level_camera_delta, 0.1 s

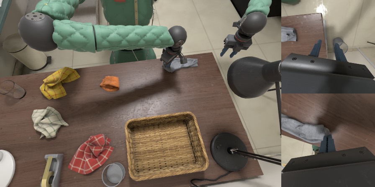R 146 674 466, -1 100 0, -70 0 -71, 3. L 481 657 522, 0 100 0, 98 0 -17, 43. Base. Camera 740, -1 92 40, 100 1 0

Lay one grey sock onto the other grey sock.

R514496514498509503498 L500500500 B500500500
